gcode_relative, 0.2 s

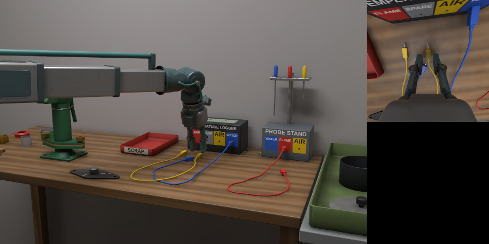R 644 549 40, 8 24 -97, 95 -32 0, 24. Base. Camera 791 -766 400, -14 97 -21, 99 14 -1

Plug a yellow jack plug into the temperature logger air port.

G91 G1 X0.2 Y1.4 Z-10.7
